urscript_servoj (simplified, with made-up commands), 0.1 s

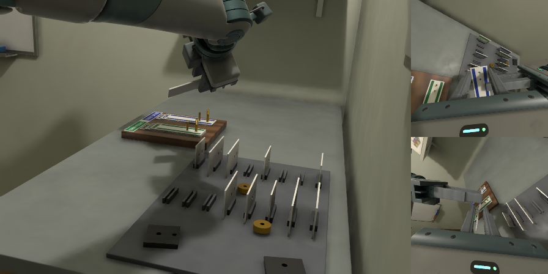R joints 86 73 -94 104 -38 49 -3, 584 -287 181, 20 83 -51, 24 -55 -80, 22. L joints 95 1 -93 86 -98 53 -98, 624 -262 188, 23 -54 -81, -20 -84 51, 50. Torso joints 784. Base. Camera 292 -1109 338, 33 89 -30, 94 -33 6
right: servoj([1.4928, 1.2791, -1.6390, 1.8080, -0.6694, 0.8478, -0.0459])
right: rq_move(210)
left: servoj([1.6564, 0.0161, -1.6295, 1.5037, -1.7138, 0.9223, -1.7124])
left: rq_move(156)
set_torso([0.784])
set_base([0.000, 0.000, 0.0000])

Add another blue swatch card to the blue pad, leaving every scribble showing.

right: servoj([1.5248, 1.2977, -1.6280, 1.7799, -0.6991, 0.9399, -0.0545])
left: servoj([1.6568, 0.0430, -1.6414, 1.4518, -1.5902, 1.0131, -1.9366])
left: rq_move(168)
set_base([0.000, 0.000, -0.0002])
